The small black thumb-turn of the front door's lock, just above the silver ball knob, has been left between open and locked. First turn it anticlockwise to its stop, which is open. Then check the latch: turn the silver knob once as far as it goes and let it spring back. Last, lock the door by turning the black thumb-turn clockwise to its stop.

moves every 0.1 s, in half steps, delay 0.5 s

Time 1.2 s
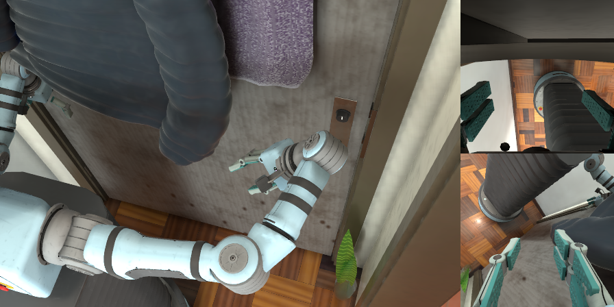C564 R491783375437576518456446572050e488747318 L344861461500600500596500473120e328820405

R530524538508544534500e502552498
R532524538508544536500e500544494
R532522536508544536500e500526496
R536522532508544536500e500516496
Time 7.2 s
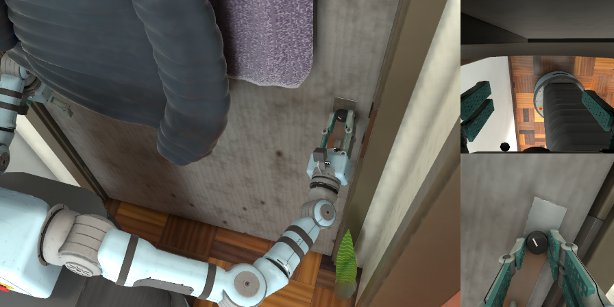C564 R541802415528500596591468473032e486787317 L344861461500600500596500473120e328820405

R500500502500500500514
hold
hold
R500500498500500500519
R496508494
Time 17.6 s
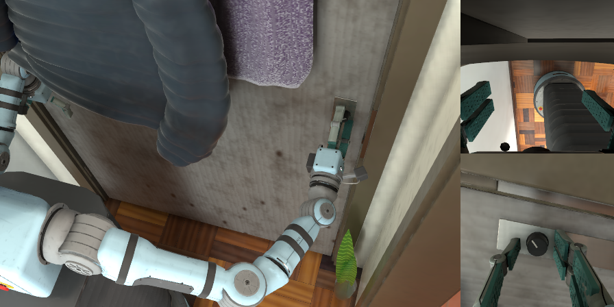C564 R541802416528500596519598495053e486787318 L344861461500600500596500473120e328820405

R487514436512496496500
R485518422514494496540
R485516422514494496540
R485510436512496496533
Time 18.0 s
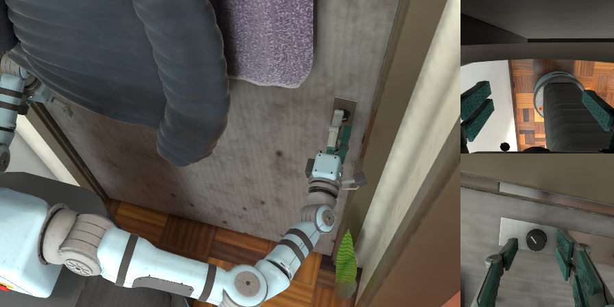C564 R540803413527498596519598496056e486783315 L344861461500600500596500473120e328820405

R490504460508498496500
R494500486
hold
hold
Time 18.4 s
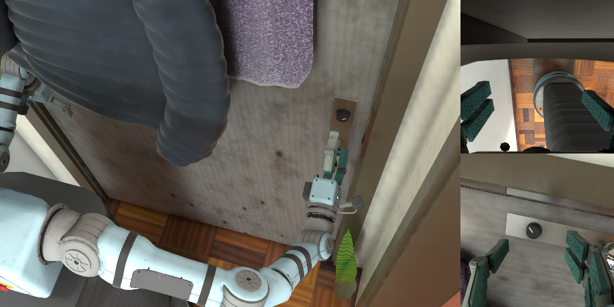C564 R537806400524491597521598505087e487776311 L344861461500600500596500473120e328820406

hold
hold
hold
hold
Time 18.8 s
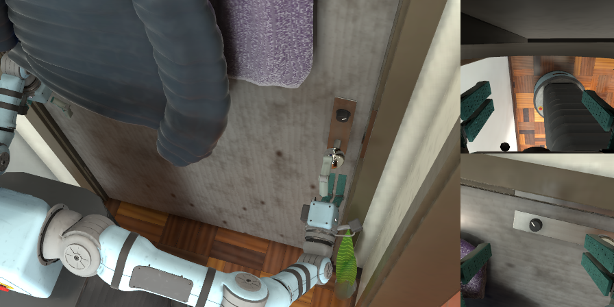C564 R535807391522485596523597510120e487776310 L344861461500600500596500473120e328820405

hold
hold
hold
hold
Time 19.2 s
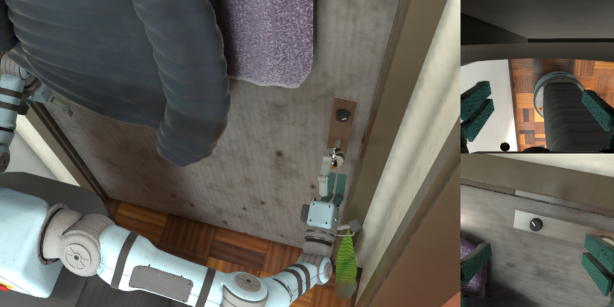C564 R535807391522484596523597511120e487776309 L344861461500600500596500473120e328820405

hold
hold
hold
hold
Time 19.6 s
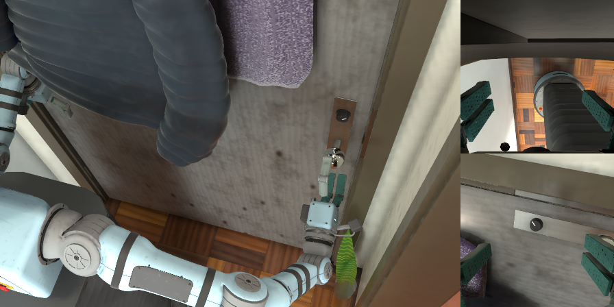C564 R535807391521484596523597511120e487776309 L344861461500600500596500473120e328820405

done
